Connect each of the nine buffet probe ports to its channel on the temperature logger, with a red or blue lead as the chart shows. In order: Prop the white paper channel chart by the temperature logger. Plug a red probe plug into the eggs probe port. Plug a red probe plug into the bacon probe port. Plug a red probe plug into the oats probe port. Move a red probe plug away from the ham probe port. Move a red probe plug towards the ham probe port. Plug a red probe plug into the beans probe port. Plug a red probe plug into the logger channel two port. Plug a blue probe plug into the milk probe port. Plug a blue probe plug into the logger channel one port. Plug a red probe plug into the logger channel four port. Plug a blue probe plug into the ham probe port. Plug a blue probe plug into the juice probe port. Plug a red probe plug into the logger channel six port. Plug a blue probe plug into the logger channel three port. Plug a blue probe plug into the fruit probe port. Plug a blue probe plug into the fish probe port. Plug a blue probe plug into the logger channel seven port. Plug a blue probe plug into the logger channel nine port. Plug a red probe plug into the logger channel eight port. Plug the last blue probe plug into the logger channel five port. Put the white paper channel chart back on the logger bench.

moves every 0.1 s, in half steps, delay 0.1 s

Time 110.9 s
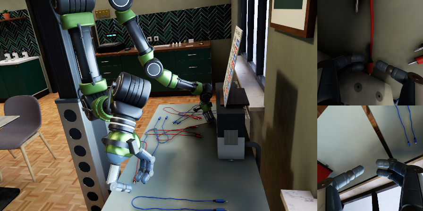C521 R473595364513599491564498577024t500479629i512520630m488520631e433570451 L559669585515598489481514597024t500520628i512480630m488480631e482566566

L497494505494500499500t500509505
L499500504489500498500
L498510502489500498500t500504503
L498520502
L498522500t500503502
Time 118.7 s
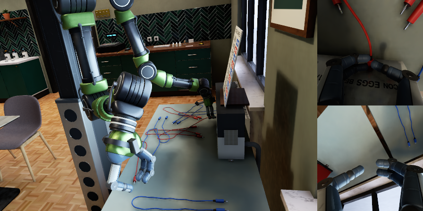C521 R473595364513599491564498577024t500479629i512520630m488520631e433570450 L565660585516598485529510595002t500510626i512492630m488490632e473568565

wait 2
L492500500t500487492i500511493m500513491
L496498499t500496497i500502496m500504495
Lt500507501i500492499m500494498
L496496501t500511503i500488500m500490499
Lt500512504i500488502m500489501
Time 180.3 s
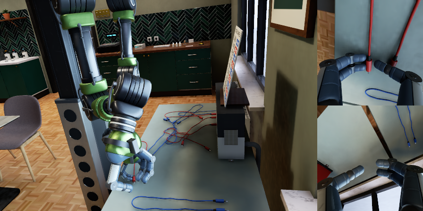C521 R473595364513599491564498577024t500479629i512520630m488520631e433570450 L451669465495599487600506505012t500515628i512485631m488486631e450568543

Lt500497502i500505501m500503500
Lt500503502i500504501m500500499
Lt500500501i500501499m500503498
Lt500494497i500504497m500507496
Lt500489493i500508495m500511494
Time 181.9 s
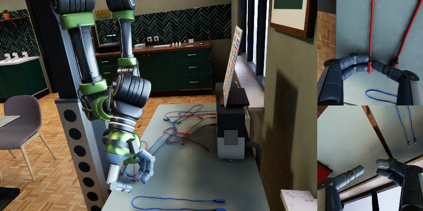C521 R473595364513599491564498577024t500479629i512520630m488520631e433570450 L450670466494599488600507505005t500511626i512490629m488489630e450568544

L498466502
L503444505
L517426523500494500500
L538418545500486500500
L563416573500478500500
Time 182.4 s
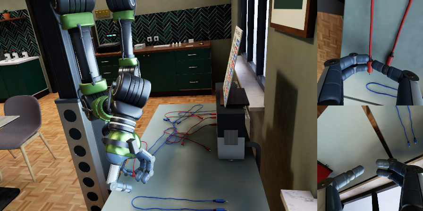C521 R473595364513599492564498577024t500479629i512520630m488520631e433570450 L452660467494599488600507506005t500511626i512490630m488489630e452570553

L584420595500472500500
L597424608500468502500
L602430615500464502500
L603436619500462500500
L606442621500462500500
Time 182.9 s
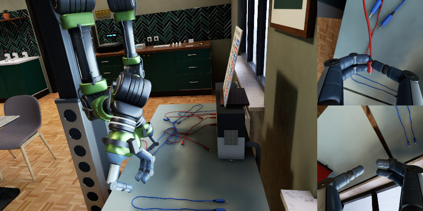C521 R473595364513599491564498577024t500479629i512520630m488520631e433570450 L467646484495599486597508523005t500511626i512490630m488489630e454570571

L606450623500462500500
L608458624500462500500
L609468628500460500500
L609474628502460498500
L610484630502458498500
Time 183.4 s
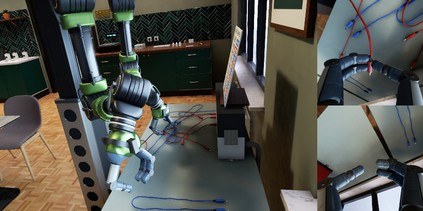C521 R473595364513599491564498577024t500479629i512520630m488520631e433570450 L489636507497599485587510548004t500511626i512490630m488489630e444566587

L612492630502458498500
L612502630502458498500
L612512630502458500500
L610522630502458500500
L610532630500458500500
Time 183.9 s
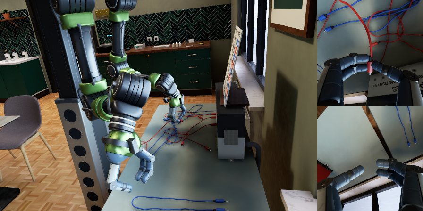C521 R473595364514599491564498577024t500479629i512520630m488520631e433570450 L513635535501599485568510572004t500511626i512490630m488489630e430566577

L609542628502460498500
L609548626502460498500
L606558624502460498500
L602564623502460500500
L594566613500464500500
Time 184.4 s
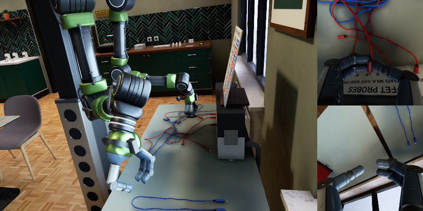C521 R473595364513599491564498577024t500479629i512520630m488520631e433570450 L535644560505599485546511588004t500511626i512490630m488489630e442569563

L586564596500468500500
L572558567502478500500
L561550536502486500500
L548542514
L539534502
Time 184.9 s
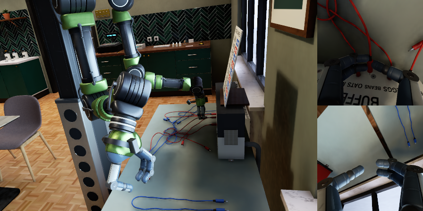C521 R473595364513599491564498577024t500479629i512520630m488520631e433570450 L550655574507599486530511595004t500511626i512490630m488489630e459570562

L528524498
L518514496
hold
L502502500
hold
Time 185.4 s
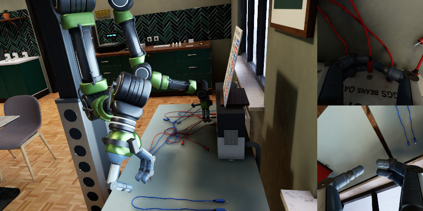C521 R473595364513599491564498577024t500479629i512520630m488520631e433570451 L555660574507599487529511595004t500511626i512490630m488489630e467569563

hold
hold
L508504498
L516506497
L522506495
L520504496
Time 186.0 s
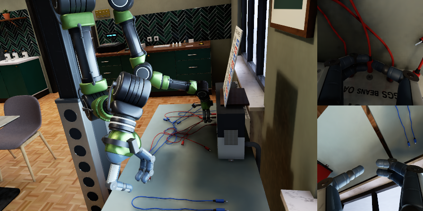C521 R473595364513599491564498577024t500479629i512520630m488520631e433570451 L557661574507599487529510595004t500511626i512490630m488489630e468569562

L519500494
L519498494
hold
hold
hold
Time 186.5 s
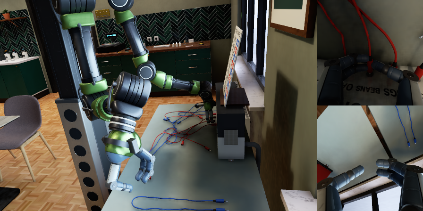C521 R473595364513599491564498577024t500479629i512520630m488520631e433570451 L560662573507599487529510595004t500511626i512490630m488489630e473568562

hold
hold
L514496499t500488493i500511494m500513493
L520496498t500487491i500512493m500514492
L528494496t500486491
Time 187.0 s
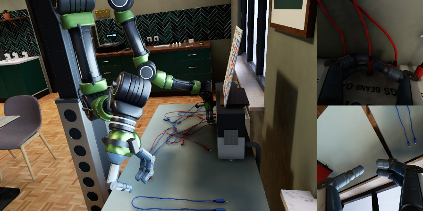C521 R473595364513599491564498577024t500479629i512520630m488520631e433570450 L561662573507599487529511595004t500511626i512490630m488489630e473568562

L532492495
L534490495
L528492496
L528492496
L526494497
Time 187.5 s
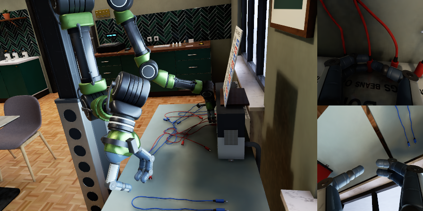C521 R472595364514599491564498577024t500479629i512520630m488520631e433570450 L563661572506599487529511595004t500510626i512490630m488489630e477567562

L526496498
hold
L518500498
L508502500
L500504500
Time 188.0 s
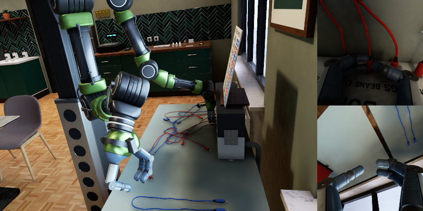C521 R472595364514599491564498577024t500479629i512520630m488520631e433570450 L563661572507599487529510595004t500510626i512490630m488489630e476567562

L494506501
L494506501
hold
hold
hold
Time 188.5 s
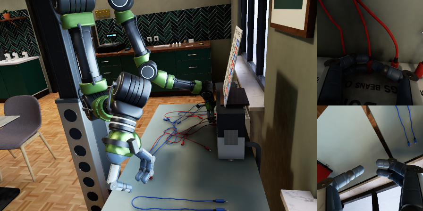C521 R473595364513599491564498577024t500479629i512520630m488520631e433570450 L562662572508599487529510595004t500510626i512490630m488489630e475568562

L498502500t500488492
L500500500t500493496i500507496m500509495
Lt500503501i500498499m500499498
Lt500510504i500491501m500492500
Lt500511504i500490501m500491500
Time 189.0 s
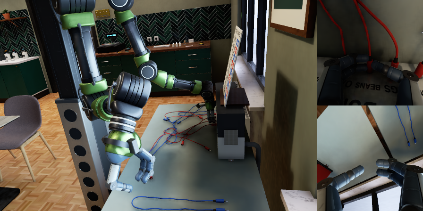C521 R473595364513599491564498577024t500479629i512520630m488520631e433570450 L562661572508599487529510595006t500511626i512489630m488488630e475568562

Lt500510503i500491501m500492501
Lt500504501i500496501m500496501
Li500499500m500499500
hold
Li500501500
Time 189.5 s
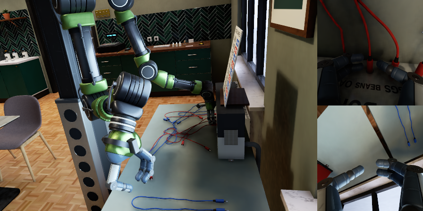C521 R473595364513599491564498577024t500479629i512520630m488520631e433570451 L562662572507599487529510595026t500522630i512479631m488479631e475568562

hold
hold
L489476504
L475454505500502500500
L453440502500506498500
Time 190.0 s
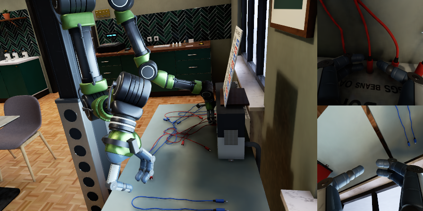C521 R473595364513599491564498577024t500479629i512520630m488520631e433570451 L562661572507599487529510595025t500522630i512480631m488480630e474568562

L435440491500518498500
L418448462502542498500
L407452430502570498500t500499500
L402456406503588497500
L405456400503596497500
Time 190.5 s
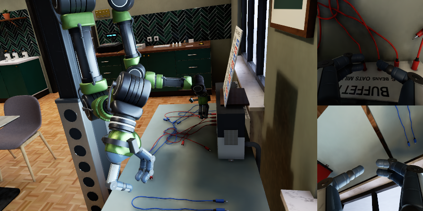C521 R473595364513599491564498577024t500479629i512520630m488520631e433570451 L550650568506599486547509588025t500522630i512480631m488480630e455570562

L418464411501584496500
L436472432499566496500
L460484457500542498500
hold
hold
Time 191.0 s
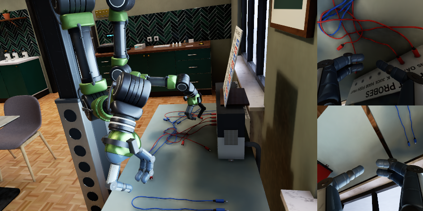C521 R473595364513599491564498577024t500479629i512520630m488520631e433570450 L534643551500599487586506551024t500521630i512480631m488480630e436568566

L498498498498502500500
hold
hold
hold
B500503500
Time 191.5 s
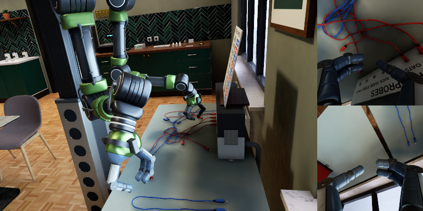C521 R473595364513599491564498577024t500479629i512520630m488520631e433570450 L534643550500599486587507549024t500521630i512480631m488480630e435568566

B500512500
B500524500
B500537500
B500547500
B501555500
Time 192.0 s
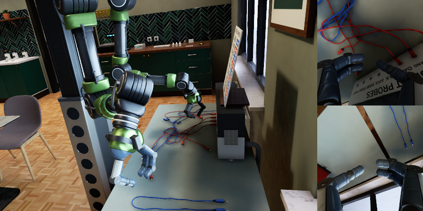C521 R475596372514599492564497577024t500479629i512520630m488520631e435570460 L535643558500599487587507549024t500521630i512480631m488480630e437568575

B501560500
B500562500
B500561500
B501558500
B501552500
